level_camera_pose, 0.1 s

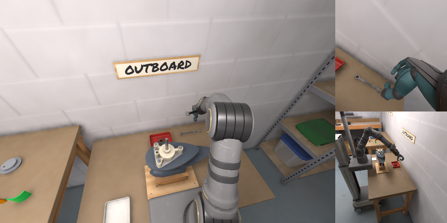R 161 593 567, 0 100 -1, -2 1 100, 15, tips 14 20 91, 14 59 92, 5 36 62. Base. Head -12 44. Camera 816, 0 69 72, 100 0 0
R540648392500600499498501600015t500500500i500500500m500500500 B500500500 E500500

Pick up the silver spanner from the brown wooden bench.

R542662396500600500492500600016t499500500i499501500
